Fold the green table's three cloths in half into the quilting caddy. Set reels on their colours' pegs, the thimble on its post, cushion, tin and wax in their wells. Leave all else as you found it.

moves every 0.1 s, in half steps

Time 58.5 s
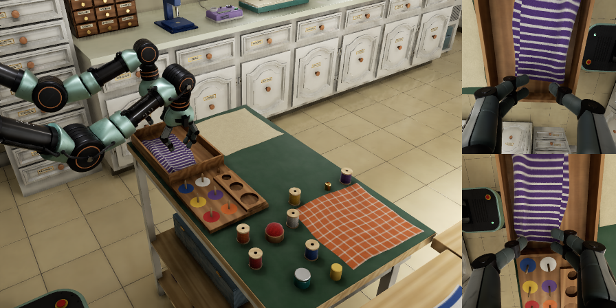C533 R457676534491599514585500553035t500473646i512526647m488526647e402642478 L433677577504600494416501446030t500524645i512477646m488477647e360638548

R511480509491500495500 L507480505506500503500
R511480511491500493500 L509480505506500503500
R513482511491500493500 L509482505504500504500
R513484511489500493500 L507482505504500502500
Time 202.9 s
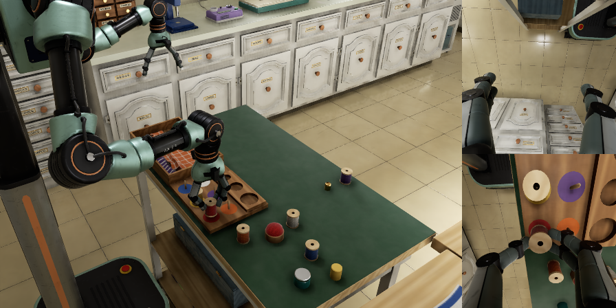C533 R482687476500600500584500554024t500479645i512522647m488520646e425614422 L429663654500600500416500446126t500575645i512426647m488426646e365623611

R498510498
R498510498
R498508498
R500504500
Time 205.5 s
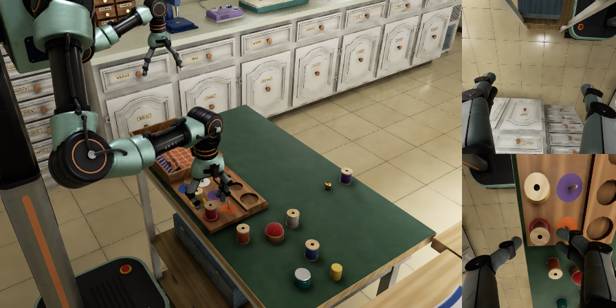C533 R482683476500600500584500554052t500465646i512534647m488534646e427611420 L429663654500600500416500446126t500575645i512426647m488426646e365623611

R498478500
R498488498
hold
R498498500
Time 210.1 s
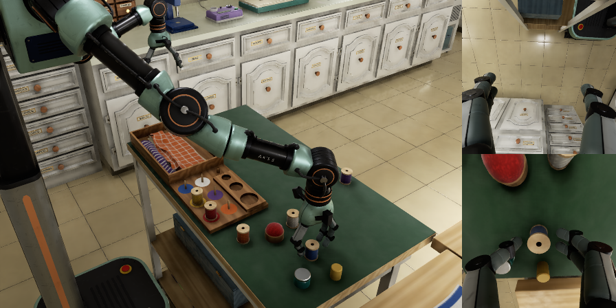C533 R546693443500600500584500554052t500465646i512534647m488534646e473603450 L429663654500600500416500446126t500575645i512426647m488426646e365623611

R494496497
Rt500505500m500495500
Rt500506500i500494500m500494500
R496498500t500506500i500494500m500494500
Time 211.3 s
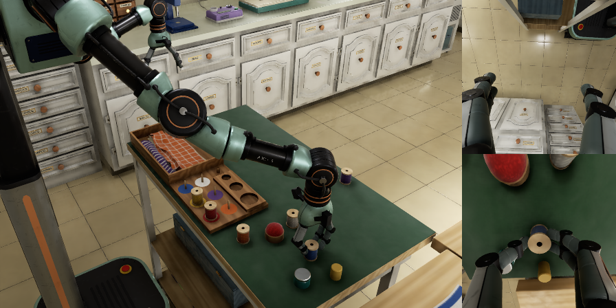C533 R546693442500600500584500554025t500478645i512520646m488521647e472604449 L429663654500600500416500446126t500575645i512426647m488426646e365623611

Rt500512496m500491497
R496494500
R496480500
R496464500
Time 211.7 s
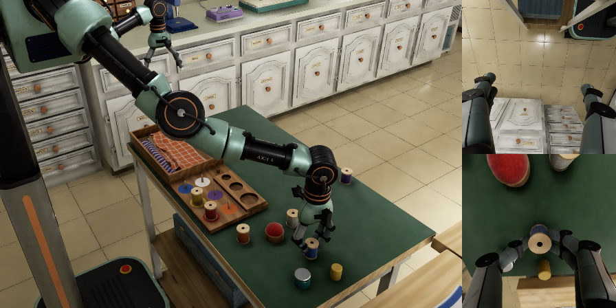C533 R545691442500600500584500554024t500479645i512520646m488521647e471604448 L429663654500600500416500446126t500575645i512426647m488426646e365623611

R494456503
R491456505
R487458510
R480460516
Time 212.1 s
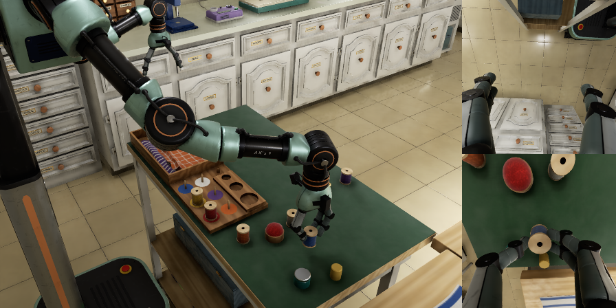C533 R544682444500600500584500554024t500479645i512520646m488521647e466605441 L429663654500600500416500446126t500575645i512426647m488426646e365623611

R469462526
R458466535
R452474540
R451480542
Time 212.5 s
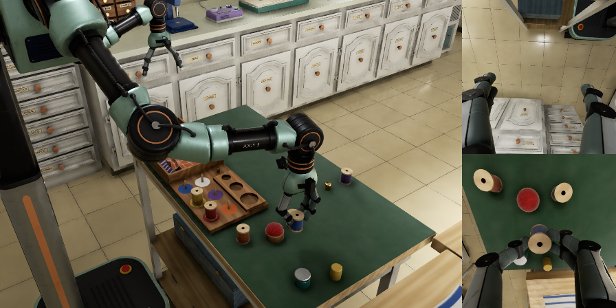C533 R535676452501600500584500554024t500479645i512520646m488521647e459605432 L429663654500600500416500446126t500575645i512426647m488426646e365623611

R451486542
R451490544
R449492546
R447492546
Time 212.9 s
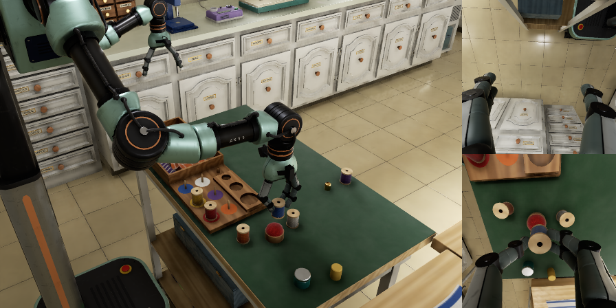C533 R525674462501600500584500554024t500479645i512520646m488521647e453606428 L429663654500600500416500446126t500575645i512426647m488426646e365623611

R445494549
R444494551
R442494551
R442494551
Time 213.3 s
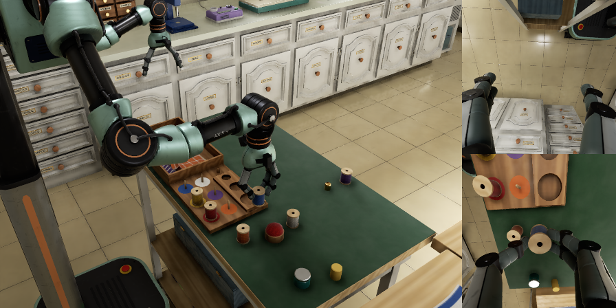C533 R512673473501600500584500554024t500479645i512520646m488521647e448610427 L429663654500600500416500446126t500575645i512426647m488426646e365623611

R442496551
R441496549
R443496547
R443498547
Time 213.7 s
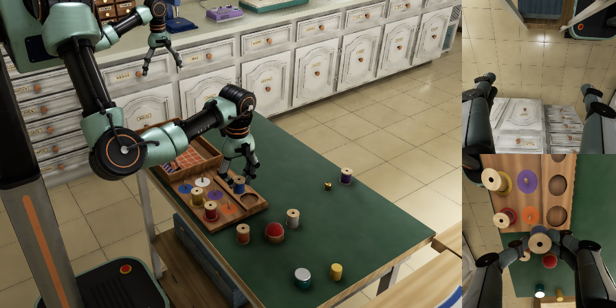C533 R500673484501600500584500554024t500479645i512520646m488521647e440616431 L429663654500600500416500446126t500575645i512426647m488426646e365623611

R441498547
R441500545
R443500545
R445500543
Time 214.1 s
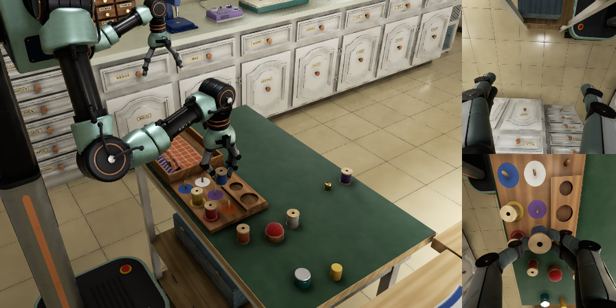C533 R489673493500600500584499554024t500479645i512520646m488521647e430625441 L429663654500600500416500446126t500575645i512426647m488426646e365623611

R442502541
R446502537
R448502534
R451502528
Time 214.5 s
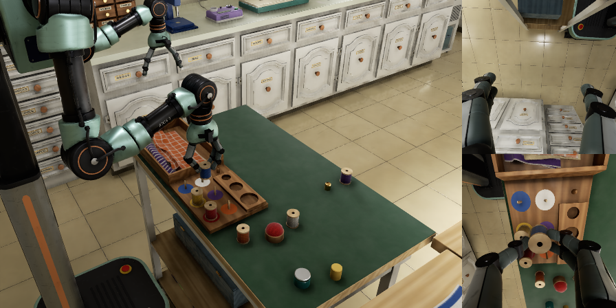C533 R476674502500600500584500554024t500479645i512520646m488521647e416631453 L429663654500600500416500446126t500575645i512426647m488426646e365623611

R450502524
R454502521
R457508515
R461510509
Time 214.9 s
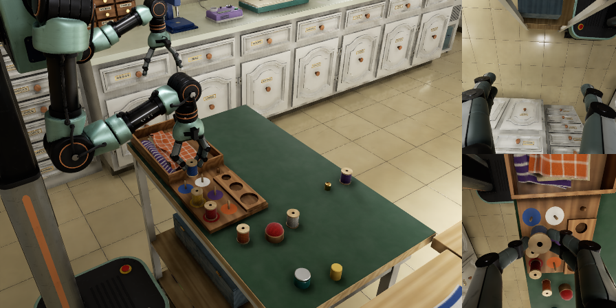C533 R468675507500600500584500554024t500479645i512520646m488521647e402632463 L429663654500600500416500446126t500575645i512426647m488426646e365623611

R462512504500502500500
R466512504
R478506503
hold
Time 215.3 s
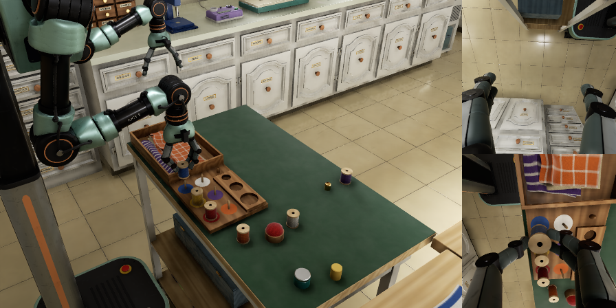C533 R461677508500600500585500553024t500479645i512520646m488521647e393630468 L429663654500600500416500446126t500575645i512426647m488426646e365623611

hold
hold
R500500496
hold
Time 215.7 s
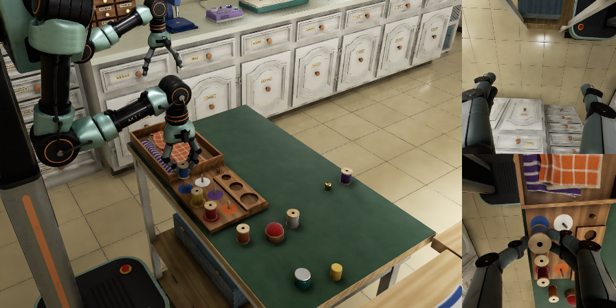C533 R461677508500600500584500553024t500479645i512520646m488521647e393630468 L429663654500600500416500446126t500575645i512426647m488426646e365623611

R500502498
R500506498
R502510498
R502510498
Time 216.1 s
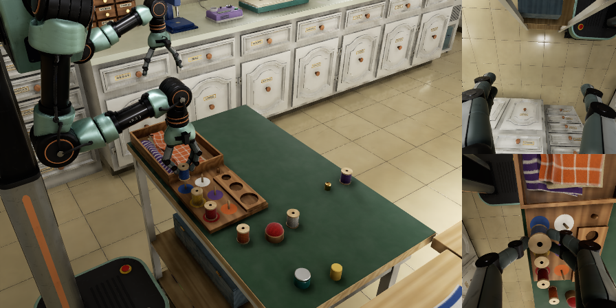C533 R461679507500600500585500553024t500479645i512520646m488521647e393630467 L429663654500600500416500446126t500575645i512426647m488426646e365623611

R500510498
R498510498
R498510498
R500510498
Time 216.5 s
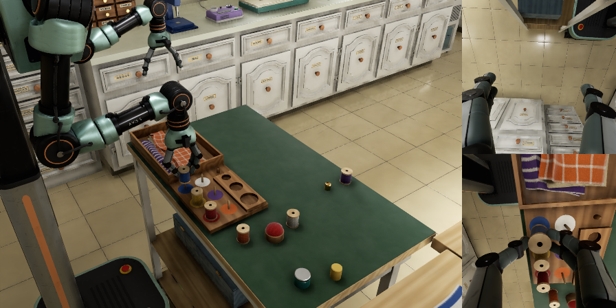C533 R462682507500600500585500553024t500479645i512520646m488521647e393630467 L429663654500600500416500446126t500575645i512426647m488426646e365623611

R500510498
R498510498
R498510498
R498508500
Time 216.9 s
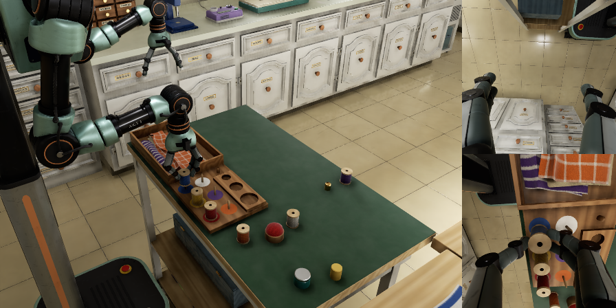C533 R462684507500600500585500553024t500479645i512520646m488521647e394630466 L429663654500600500416500446126t500575645i512426647m488426646e365623611

R500508498
R500510498
R500510498
R498510498
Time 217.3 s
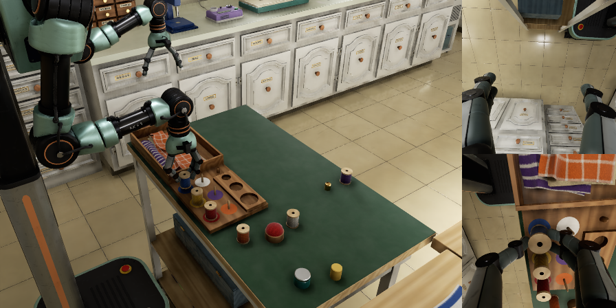C533 R462687507500600500585500553024t500479645i512520646m488521647e394630466 L429663654500600500416500446126t500575645i512426647m488426646e365623611

R498510498
R498510498
R500510498
R500508498
